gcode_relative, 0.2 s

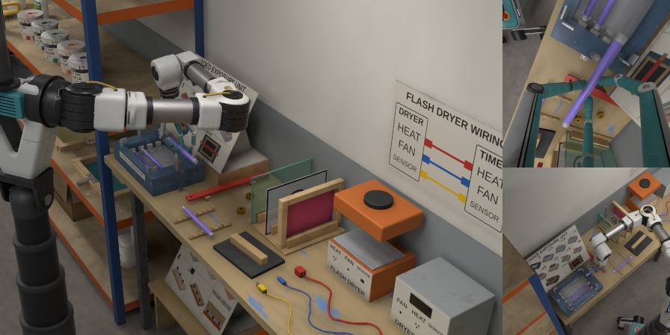R 475 -247 170, 11 -8 -99, 81 -57 14, 26, tips 0 -7 199, 20 17 200, -20 17 200. Base. Camera -1400 -1221 1331, 81 31 -50, 37 -93 1

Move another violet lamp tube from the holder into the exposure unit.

G91 G1 X39.1 Y26.5 Z-0.5 A-1.0 B-1.4 C0.0 S11.1
